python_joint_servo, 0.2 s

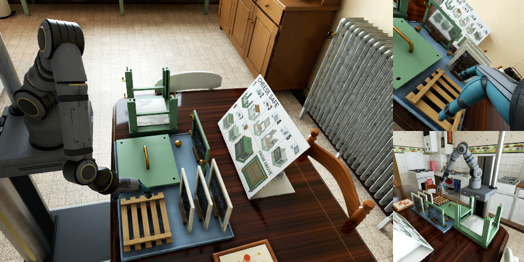R joints 27 28 -42 126 81 55 -128, 295 -267 138, 2 7 -100, 100 2 2, 81, tips 13 -10 103, 18 89 104, 3 90 105. Torso joints 575. Base. Camera 311 -773 889, 23 69 -69, 97 -24 8
arm.servo_j([0.474, 0.492, -0.739, 2.208, 1.408, 0.963, -2.235])
arm.gripper.move(0.081)
arm.move_thumb(0.013, -0.010, 0.103)
arm.move_index(0.018, 0.089, 0.104)
arm.move_middle(0.003, 0.090, 0.105)
torso.move(0.575)
base.move(0.000, 0.000, 0.000)

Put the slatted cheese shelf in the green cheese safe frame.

arm.servo_j([0.512, 0.532, -0.765, 2.211, 1.488, 0.986, -2.369])
